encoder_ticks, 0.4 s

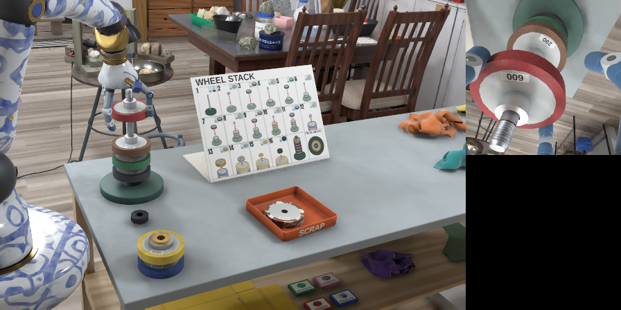R joints 16 14 85 111 -15 58 -114, 260 357 227, 6 18 -98, -99 -14 -9, 103, tips 0 -65 146, 47 27 147, -50 33 146. Torso joints 533. Base. Camera 478 -881 732, 4 90 -44, 100 -2 6
2230,2204,3014,3309,1872,2703,752,103,0,-65,146,47,27,147,-50,33,146,533,0,0,2048

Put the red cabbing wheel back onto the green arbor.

2350,2176,3085,3462,1883,2467,738,88,0,-60,146,47,27,147,-46,26,146,533,0,0,2048
